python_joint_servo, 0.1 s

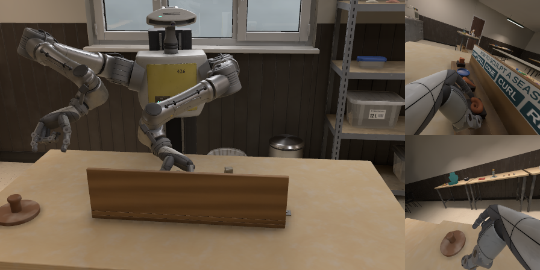R joints 107 71 -104 103 -125 88 -13, 698 -384 141, 73 -7 -68, -9 -100 0, 45, tips 12 8 134, 16 93 136, 7 47 80, -11 43 71. L joints 98 16 -92 54 -133 82 -18, 842 -9 48, 76 -15 -64, -20 -98 0, 29, tips 13 -18 134, 16 -77 135, 7 -49 68, -11 -47 60. Torso joints 551. Base. Camera 1836 -20 601, -93 8 -36, 9 100 -1
right.servo_j([1.875, 1.234, -1.812, 1.794, -2.175, 1.537, -0.226])
right.gripper.move(0.045)
right.move_thumb(0.012, 0.008, 0.134)
right.move_index(0.016, 0.093, 0.136)
right.move_middle(0.007, 0.047, 0.080)
right.move_ring(-0.011, 0.043, 0.071)
left.servo_j([1.707, 0.278, -1.600, 0.943, -2.324, 1.436, -0.310])
left.gripper.move(0.029)
left.move_thumb(0.013, -0.018, 0.134)
left.move_index(0.016, -0.077, 0.135)
left.move_middle(0.007, -0.049, 0.068)
left.move_ring(-0.011, -0.047, 0.060)
torso.move(0.551)
base.move(0.000, 0.000, 0.000)

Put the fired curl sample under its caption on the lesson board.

right.servo_j([1.875, 1.234, -1.812, 1.795, -2.175, 1.538, -0.226])
right.move_index(0.016, 0.092, 0.136)
right.move_ring(-0.011, 0.044, 0.070)
left.servo_j([1.744, 0.334, -1.599, 1.061, -2.296, 1.500, -0.275])
left.gripper.move(0.036)
left.move_thumb(0.012, -0.012, 0.134)
left.move_index(0.016, -0.085, 0.135)
left.move_middle(0.007, -0.048, 0.071)
left.move_ring(-0.011, -0.046, 0.063)
